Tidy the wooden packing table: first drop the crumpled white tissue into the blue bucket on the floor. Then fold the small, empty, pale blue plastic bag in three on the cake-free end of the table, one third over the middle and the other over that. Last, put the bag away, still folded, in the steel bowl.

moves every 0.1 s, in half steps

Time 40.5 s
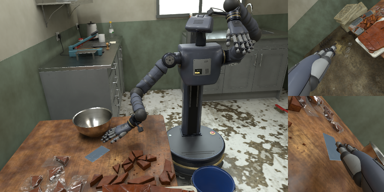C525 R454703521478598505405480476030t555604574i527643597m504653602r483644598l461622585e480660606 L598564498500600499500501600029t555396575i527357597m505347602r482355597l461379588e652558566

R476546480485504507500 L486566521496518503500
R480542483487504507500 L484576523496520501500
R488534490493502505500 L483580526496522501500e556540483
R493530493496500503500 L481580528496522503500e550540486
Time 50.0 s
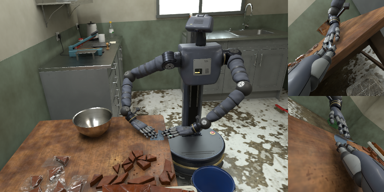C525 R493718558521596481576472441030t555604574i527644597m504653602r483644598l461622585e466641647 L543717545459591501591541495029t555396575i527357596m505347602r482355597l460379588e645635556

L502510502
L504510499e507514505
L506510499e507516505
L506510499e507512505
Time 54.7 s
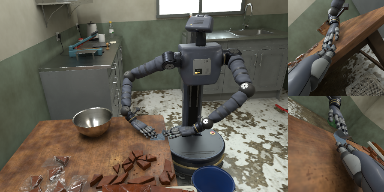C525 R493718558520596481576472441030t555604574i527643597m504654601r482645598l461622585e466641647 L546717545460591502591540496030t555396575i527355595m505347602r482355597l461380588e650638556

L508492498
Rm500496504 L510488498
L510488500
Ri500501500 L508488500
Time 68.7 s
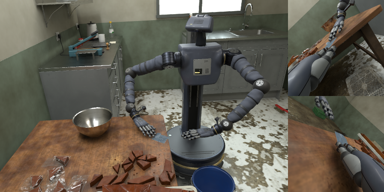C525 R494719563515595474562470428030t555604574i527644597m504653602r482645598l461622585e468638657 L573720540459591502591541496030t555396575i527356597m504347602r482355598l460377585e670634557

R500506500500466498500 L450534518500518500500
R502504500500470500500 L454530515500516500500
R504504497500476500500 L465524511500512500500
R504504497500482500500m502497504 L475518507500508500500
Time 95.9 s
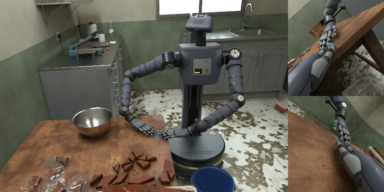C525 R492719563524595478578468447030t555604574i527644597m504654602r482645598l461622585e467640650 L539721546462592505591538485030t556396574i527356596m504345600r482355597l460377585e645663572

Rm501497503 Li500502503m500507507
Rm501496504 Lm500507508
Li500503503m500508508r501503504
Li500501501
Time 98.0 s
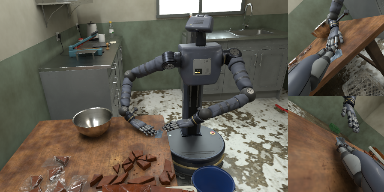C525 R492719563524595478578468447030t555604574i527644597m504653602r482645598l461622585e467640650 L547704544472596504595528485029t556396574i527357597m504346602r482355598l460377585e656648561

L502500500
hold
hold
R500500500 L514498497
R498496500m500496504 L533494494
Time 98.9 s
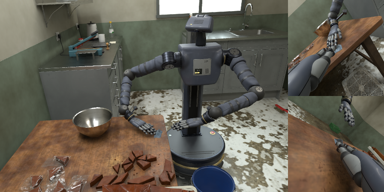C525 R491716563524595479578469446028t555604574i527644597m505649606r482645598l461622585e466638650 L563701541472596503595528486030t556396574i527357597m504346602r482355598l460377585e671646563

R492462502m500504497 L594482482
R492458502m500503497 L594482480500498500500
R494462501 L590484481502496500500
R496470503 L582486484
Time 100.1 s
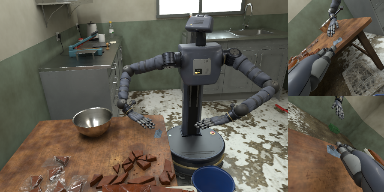C525 R489705564523595479578469446029t555604574i527644597m505650606r482645598l461622585e464632653 L595695534473596503596528490030t556396574i527357597m504346602r482355598l460377585e695641571

R517496493500494498500e500510492
R528494488499490496500e499512484
R538490485501486496500e500516478
R545486479501482496500e498514470
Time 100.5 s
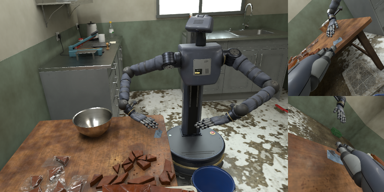C525 R494704562526594480581467451029t555604574i527644597m505650606r482645598l461622585e464634650 L595695534473596503596528490030t556396574i527357597m504346602r482355598l460377585e695641571

R551484478502480498500e497514464
R553482478502478498500e497514462
R553476480500476500500e498514458
R549474480500474502500e498510456
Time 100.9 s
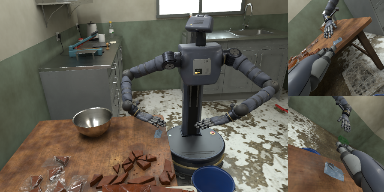C525 R507700557531594487588466467029t555604574i527644597m505650606r482645598l461622585e463637641 L595695534473596503596527490030t556396574i527357597m504346602r482355598l460377585e695641571

R545472481503474504500e497508452
R540472484503474506500e497504452
R534472485502476510500e497498454
R526472487502478512500
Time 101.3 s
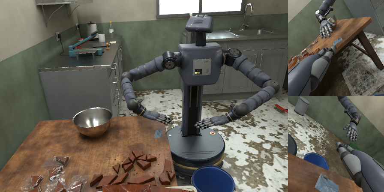C525 R515694553528596494595472484029t555604574i527644597m505650606r482645598l461622585e463638631 L595695534473596503596527490030t556396574i527357597m504346602r482355598l460377585e695642571

R518474490502480512500
R513476491501482514500
R509476492501486514500
R505478493502488512500e497486474
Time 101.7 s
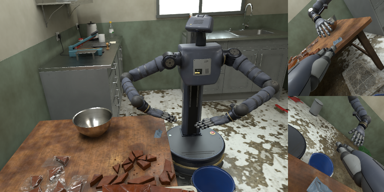C525 R518688551518598499598482497029t555604574i527644597m505650606r482645598l461622585e462636623 L595695534473596502596527490030t556396574i527357597m504346602r482355598l460377585e695641571

R501484496502490510500e496482478
R497488496500494508500
R498492498499496506500
R500494498501498504500
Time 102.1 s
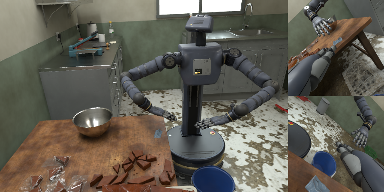C525 R518686550511599500599489503029t555604574i527644597m505650606r482645598l461622585e462633619 L595695534473596503596528490030t556396574i527357597m504346602r482355598l460377585e695641571

hold
hold
Ri500501498
Rt505498501i499499501
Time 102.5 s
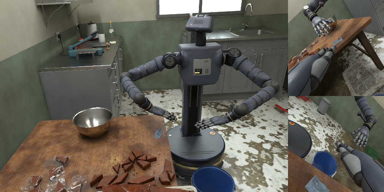C525 R518685550510599501599490503028t555604574i527644597m505650606r482645598l461622585e462634619 L595695534473596503596528490030t556396574i527357597m504346602r482355598l460377585e695641571

Rt520479513i498490510m500497502r501498503
Rt520450532i496478519m500483512r502488511l502498504
Rt495423544i496472520m499469516r504480516l505493509
Rt451411537i497481512m499463513r504471518l509486514
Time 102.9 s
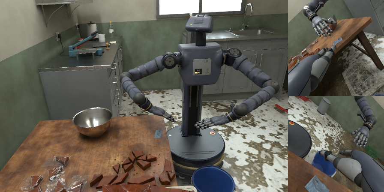C525 R518685550511599500599489503056t575556606i523621617m504631620r484632609l463620589e462634619 L595695534473596503596528490030t556396574i527357597m504346602r482355598l460377585e695641571

Rt443433517i498485507r503483510l509486512
Rt459463501m500489501r502484507
Rt483485497r501491503l502495503
Rt494498499i500498501m500498500r500493502l501498502
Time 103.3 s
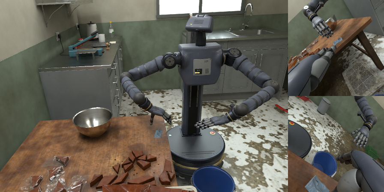C525 R518685550511599500599489503096t518489624i521604625m504607625r488609621l471603603e462634619 L595695534473596503596528490030t556396574i527357597m504346602r482355598l460377585e695641571

Rt497512501i500491501m500491500r500489500l501495503
R500502500i500489500m500488500r500488500l501490505
R502502500t500511501i500489500m500488500r500489500l500492504
R502502502t500506500i500490499m500488500r500488500l500490503
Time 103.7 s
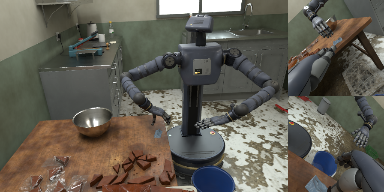C525 R518686550511599501599489503078t515500625i521592625m504595625r488595622l472594607e462634619 L595695534473596503596528490030t556396574i527357597m504346602r482355598l460377585e695641571

R502502502t500504500i500489500m500488500r500488500l500489502
R504504499t500500498i500488500m500488500r500488500l500488501
R504506499t500502498i500488500m500488500r500488500l500488500
R504506501t500508499i500488500m500488500r500488500l500489500
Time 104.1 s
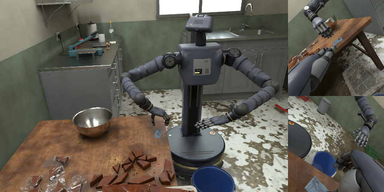C525 R519687550511599501599489503058t515505625i521577625m504579625r488580622l472579609e462635619 L595695534473596503596528490030t556396574i527357597m504346602r482355598l460377585e695641571

R504508501t500511500i500495500m500495500r500493500l500495500
R506508501t500512500i500496500m500495500r500495500l500497500
R506506499t500512500r500497500
R506506499t500500499m500499500
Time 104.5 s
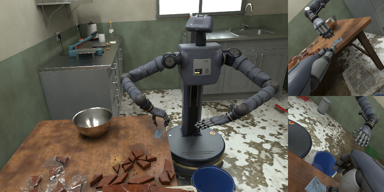C525 R520688550510599500599490503036t515519625i521570625m504571625r488571622l472573609e463636618 L595695534473596503596528490030t556396574i527357597m504346602r482355598l460377585e695641571

R504506501t500499500i500499500m500498500
R504506501t500501500m500499500
R504506501
R504506499t500503500
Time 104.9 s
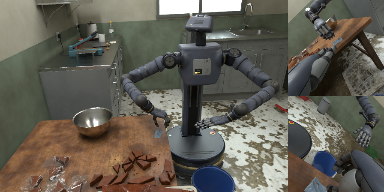C525 R521690550511599501599489503034t515520624i521569625m504569625r488570622l472572609e463637618 L595695534473596503596528490030t556396574i527357597m504346602r482355598l460377585e695641571

R504506499
R504506499t500501500
Rt500503500i500501500
R502502502t500502500i501500500
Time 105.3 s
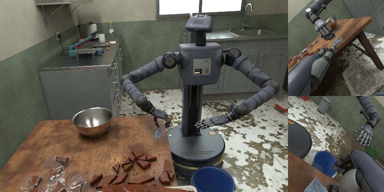C525 R521691550510599501599490503032t515522624i521569625m504570625r488570622l472572609e464638618 L595695534473596503596528490030t556396574i527357597m504346602r482355598l460377585e695641571

hold
Rt500501500
R502500500
Ri499500500
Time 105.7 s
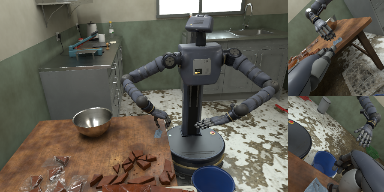C525 R522691550511599500599489503031t516524624i522569625m504570625r488570622l472572609e464638618 L595695534473596503596528490030t556396574i527357597m504346602r482355598l460377585e695641571

R500500500
hold
hold
R498510498
R495526497
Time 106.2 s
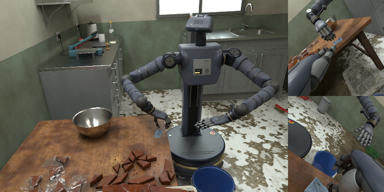C525 R521693550511599500599489503031t516524624i521569625m504569625r488570622l472572609e464638618 L595695534473596502596528490030t556396574i527357597m504346602r482355598l460377585e695641571

R495538495
R495542493
R495536493
R495528497
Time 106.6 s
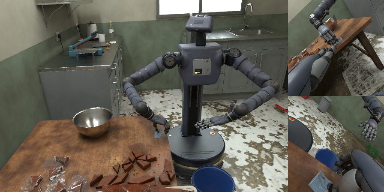C525 R520701549511599501599489503031t516524624i521569625m504569625r488570622l472572609e466643617 L595695534473596503596528490030t556396574i527357597m504346602r482355598l460377585e695641571

R496522501
R496522501
R502516500
R513508502498500502500t499500500
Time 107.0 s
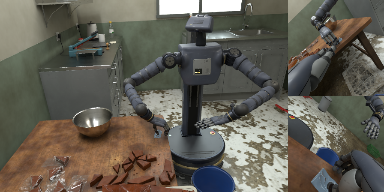C525 R520704549510600500599490503030t516524624i521569625m504569625r488570622l472572609e467645617 L595695534473596502596528490030t556396574i527357597m504346602r482355598l460377585e695641571

R525508501499500504500
R535510501501500504500
R539510503502500510500
R538512505501500518500
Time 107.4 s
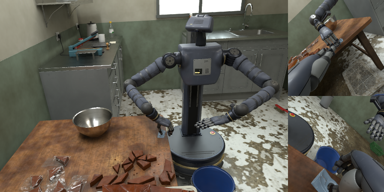C525 R526704549504600500600496503031t514523624i521569625m504569625r488570622l472572609e468646615 L595695534473596502596528490030t556396574i527357597m504346602r482355598l460377585e695641571

R531514502499500525500
R525514503500500531500t501502501
R521514502501500535500t501504500
R517516503499500537500
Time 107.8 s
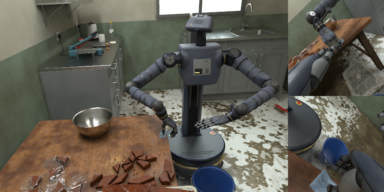C525 R531706549477597499597523503034t514520625i521569625m504569625r488570622l472572609e471649609 L595695534473596502596527490030t556396574i527357597m504346602r482355598l460377585e695641571

R517514503499500535500t501507500
R515514501499500535500t501507499
R510512500499500537500t501508499
R510512500499500537500t501508499
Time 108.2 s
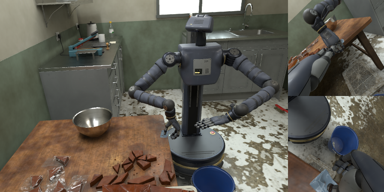C525 R532708549451587498587549502032t515523625i521569625m504569625r488570622l472572609e477654601 L595695534473596502596527490030t556396574i527357597m504346602r482355598l460377585e695641571

R511512502499500535500t501507499
R511512502500500533500t501507499
R508512500499500529500t501507499
R506510501500500522500
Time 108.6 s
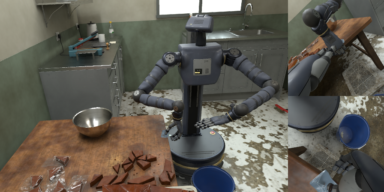C525 R533709549432573498573568502032t515523625i521569625m504569625r488570622l472572609e485658594 L595695534473596502596528490030t556396574i527357597m504346602r482355598l460377585e695641571

R502506502500500512500t501508498
hold
Rt501508498
R502504502500500500500
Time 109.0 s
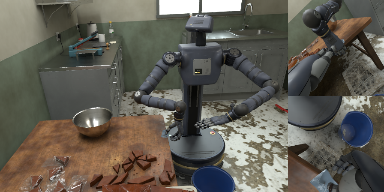C525 R533709549429571498571571502030t515524624i521569625m504570625r488570622l472572609e487659593 L595695534473596502596528490030t556396574i527357597m504346602r482355598l460377585e695641571

hold
Rt501506499i500499500m500499500r500499500l500499500
R500502502t500501500i500495500m500495500r500495500l500495500
Rt500500501r500495500
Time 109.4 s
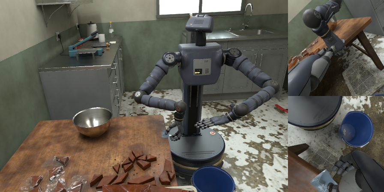C525 R533709549429570498570571502028t515523624i521566626m504566625r488567622l472569609e487659592 L595695534473596502596528490030t556396574i527357597m504346602r482355598l460377585e695641571

Rt500500501i500495500m500495500r500495500l500495500
Rt500501500i500495500m500495500r500495500l500495500
R498500500i500495500m500495500r500495500l501495500
Ri500494500m500495500r500494500l501494500
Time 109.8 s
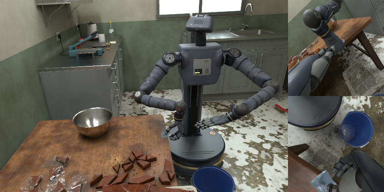C525 R533709549429570498570571502023t515522625i521560626m504560625r488561622l472563609e487659593 L595695534473596503596528490030t556396574i527357597m504346602r482355598l460377585e695641571

Ri500494500m500495500r500494500l500495500
Ri500494500m500495500r500494500l500495500
Ri500494500m500495500r500494500l500495500
Ri500494500m500495500r500494500l500495500
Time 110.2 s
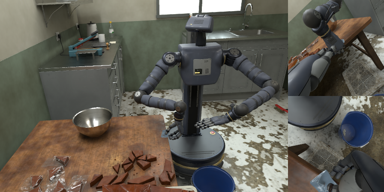C525 R533709549429571498571571502016t515523625i521553626m504554626r487553622l472556609e487659593 L595695534473596503596528490030t556396574i527357597m504346602r482355598l460377585e695641571

Ri500493499m500494500r500494500l500495500
Rm500494500r500495499l500494500
Rt500506499m500499499
Rt501510499i500498500m500500499
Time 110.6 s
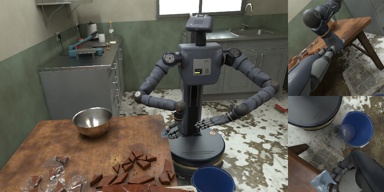C525 R533709549429571498571571502010t515523625i521547624m504548625r487547621l472550610e487659593 L595695534473596502596528490030t556396574i527357597m504346602r482355598l460377585e695641571

Rt500509500i501500500m500498500
Rt501508499i500501500m500499500
Rt501511498i500501500m500497499
Rt501512498i500501500 L500500500
Rm500498500
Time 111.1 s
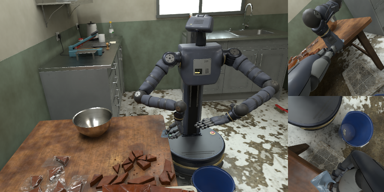C525 R533709549429570498570571502005t515525625i520543623m504547624r487547621l472549609e487659593 L595695534473596502596528490030t556396574i527357597m504346602r482355598l460377585e695641571

Rt501511498
R500504500t501511498
hold
R498502500
hold
Rt501511498
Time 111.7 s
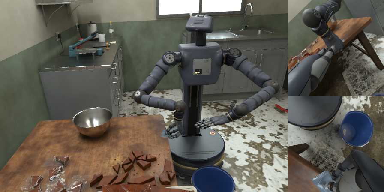C525 R533709549429570498570571502003t514527625i520542623m504545625r487547621l472549609e487659593 L595695534473596502596528490030t556396574i527357597m504346602r482355598l460377585e695641571

R498502500
hold
R498502500i500502501
hold
R498502500
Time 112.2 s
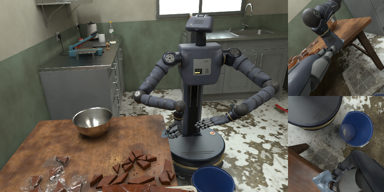C525 R532708549429570498570571502002t514528625i521544624m504546625r487547621l472549609e486659593 L595695534473596502596528490030t556396574i527357597m504346602r482355598l460377585e695641571

hold
R496502499
R496500499
hold
hold
R496500499
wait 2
R496498499
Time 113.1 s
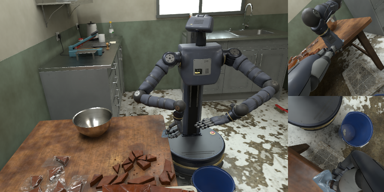C525 R532708549429571498571571502001t515531625i521546624m503548626r487547621l472549609e486658593 L595695534473596503596528490030t556396574i527357597m504346602r482355598l460377585e695641571

R494484499
R489468498
R482456499499500496500
R473454499500502490500
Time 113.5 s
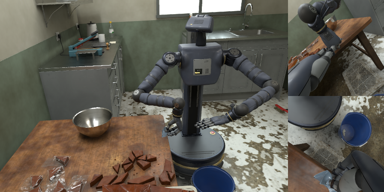C525 R530702549430572498572570502000t515533624i521547624m503547626r487547621l472549609e484656593 L595695534473596503596528490030t556396574i527357597m504346602r482355598l460377585e695641571

R461454499500500480500
R449450498501500473500
R443448499502500469500
R445452498502500469500
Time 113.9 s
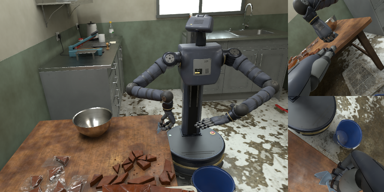C525 R521692549445584498584555503000t515533624i521547624m504547625r487547621l472549609e472645601 L595695534473596503596528490030t556396574i527357597m504346602r482355598l460377585e695641571

R456460496501500473500
R469470498501500482500
R484486499
R494496501500502498500
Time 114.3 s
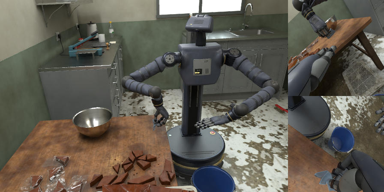C525 R514686549458591498591542503000t515533624i521547624m504546625r487547621l472549609e466637608 L595695534473596503596528490030t556396574i527357597m504346602r482355598l460377585e695641571

hold
R500500500500500500500
hold
hold
R482492501500502500500
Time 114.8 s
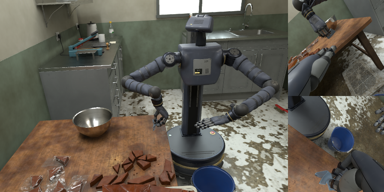C525 R514686549458591498591542502000t515533624i521547624m504546625r487547621l472549609e465637608 L595695534473596503596528490030t556396574i527357597m504346602r482355598l460377585e695641571

R458480506498504500500
R437470510498508500500
R423464511498510500500
R412458511496512501500
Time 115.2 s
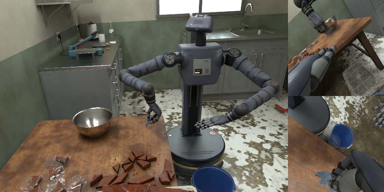C525 R501680550458591499591542497000t515533624i521547624m504546625r487547621l472549609e460625616 L595695534473596503596528490030t556396574i527357597m504346602r482355598l460377585e695641571

R409456512496512501500
R407454512496510503500
R407456512496510503500
R407456512498512500500
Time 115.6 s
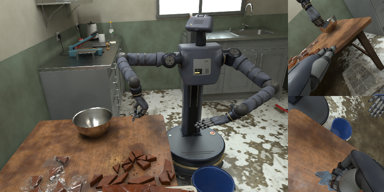C525 R481670553457590500589543488000t515533624i521547624m504546625r487547621l472549609e458596625 L595695534473596503596528490030t556396574i527357597m504346602r482355598l460377585e695641571

R405458512498512500500
R402464511496512501500
R401474513496510501500
R399484513498510500500
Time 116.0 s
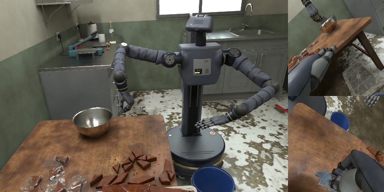C525 R459662556457590502588543479000t515533624i521547624m504546625r487547621l472549609e460584631 L595695534473596503596528490030t556396574i527357597m504346602r482355598l460377585e695641571

R397492514498510502500
R397498514498508502500
R397500514496508503500
R399502513496508503500
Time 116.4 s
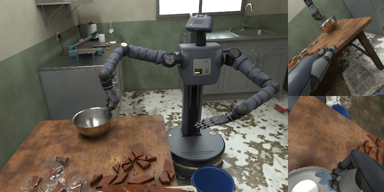C525 R436661559456590503586543472000t515533624i521547624m504546625r487547621l472549609e460585632 L595695534473596503596528490030t556396574i527357597m504346602r482355598l460377585e695641571

R399504513498508500500
R403504513498508500500
R412502509498508502500
R430500507
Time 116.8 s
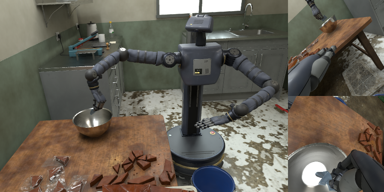C525 R417662561457590503585542467000t515533624i521547624m504546625r487547621l472549609e458594627 L595695534473596502596528490030t556396574i527357597m504346602r482355598l460377585e695641571

R452500507500504502500
R476500505
R492500502
hold
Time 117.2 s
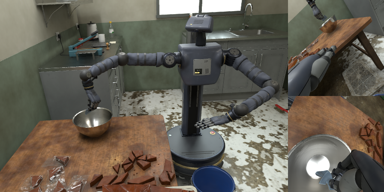C525 R408662563456590504584542465000t515533624i521547624m504546625r487547621l472549609e457600625 L595695534473596502596527490030t556396574i527357597m504346602r482355598l460377585e695641571

hold
R500516500
R500534500
R502552498
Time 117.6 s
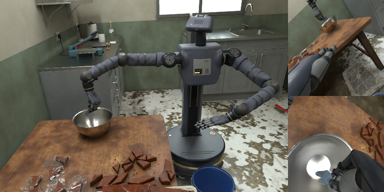C525 R408666563456590504583543465000t515533624i521547624m504546625r487547621l472549609e457601624 L595695534473596503596528490030t556396574i527357597m504346602r482355598l460377585e695641571

R502564498
R500574500
R500576500
R500574500
